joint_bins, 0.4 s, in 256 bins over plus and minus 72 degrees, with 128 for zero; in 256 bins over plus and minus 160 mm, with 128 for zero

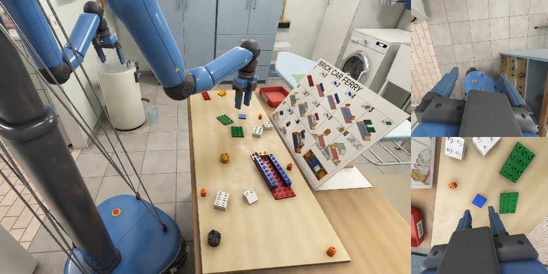R joints 19 17 88 0 -105 93, 512 -362 72, 0 0 -100, -93 37 0, 40. L joints 15 -3 129 0 -114 5, 412 305 160, 21 5 -98, 34 -94 2, 94. Torso joints 781. Base. Camera -282 -655 531, 68 41 -61, 53 -85 2

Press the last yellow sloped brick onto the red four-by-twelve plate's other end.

128 128 128 128 128 128 109 128 128 128 128 128 128 255 128 128 128 130
